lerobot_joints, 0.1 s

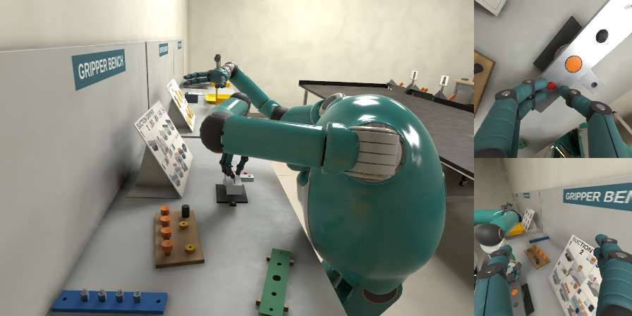R joints 53 59 9 79 -54 85 -140, 523 -285 379, 24 96 -13, 97 -24 3, 126, tips 0 -75 146, 12 74 147, -12 74 147. L joints 102 17 -70 92 -91 94 -31, 366 -108 111, 1 3 -100, -59 -80 -3, 17, tips 0 18 146, 12 -17 147, -12 -17 147. Torso joints 469. Base. Camera 218 884 536, 13 -93 -35, -99 -16 5
{"right_j1.pos": 53.4, "right_j2.pos": 58.7, "right_j3.pos": 9.4, "right_j4.pos": 78.8, "right_j5.pos": -53.8, "right_j6.pos": 85.1, "right_j7.pos": -139.8, "right_grip.pos": 100, "right_thumb_x.pos": 0.0, "right_thumb_y.pos": -74.9, "right_thumb_z.pos": 145.6, "right_index_x.pos": 11.5, "right_index_y.pos": 73.6, "right_index_z.pos": 146.7, "right_middle_x.pos": -11.5, "right_middle_y.pos": 73.6, "right_middle_z.pos": 146.7, "left_j1.pos": 101.5, "left_j2.pos": 16.8, "left_j3.pos": -70.5, "left_j4.pos": 91.6, "left_j5.pos": -91.3, "left_j6.pos": 94.2, "left_j7.pos": -31.2, "left_grip.pos": 14, "left_thumb_x.pos": 0.0, "left_thumb_y.pos": 17.6, "left_thumb_z.pos": 145.8, "left_index_x.pos": 11.5, "left_index_y.pos": -16.7, "left_index_z.pos": 146.7, "left_middle_x.pos": -11.5, "left_middle_y.pos": -16.9, "left_middle_z.pos": 147.0, "t1.pos": 469.3, "forward.pos": 0.0, "left.pos": 0.0, "turn_left.pos": 0.0}

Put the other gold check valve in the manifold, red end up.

{"right_j1.pos": 53.4, "right_j2.pos": 58.7, "right_j3.pos": 9.4, "right_j4.pos": 78.9, "right_j5.pos": -53.8, "right_j6.pos": 85.1, "right_j7.pos": -139.8, "right_grip.pos": 100, "right_thumb_x.pos": 0.0, "right_thumb_y.pos": -74.9, "right_thumb_z.pos": 145.6, "right_index_x.pos": 11.5, "right_index_y.pos": 73.6, "right_index_z.pos": 146.8, "right_middle_x.pos": -11.5, "right_middle_y.pos": 73.6, "right_middle_z.pos": 146.8, "left_j1.pos": 102.3, "left_j2.pos": 18.1, "left_j3.pos": -69.4, "left_j4.pos": 93.3, "left_j5.pos": -92.0, "left_j6.pos": 93.6, "left_j7.pos": -29.5, "left_grip.pos": 17, "left_thumb_x.pos": 0.0, "left_thumb_y.pos": 20.5, "left_thumb_z.pos": 145.8, "left_index_x.pos": 11.5, "left_index_y.pos": -19.0, "left_index_z.pos": 146.7, "left_middle_x.pos": -11.5, "left_middle_y.pos": -18.9, "left_middle_z.pos": 147.0, "t1.pos": 469.3, "forward.pos": -0.2, "left.pos": 0.0, "turn_left.pos": 0.0}
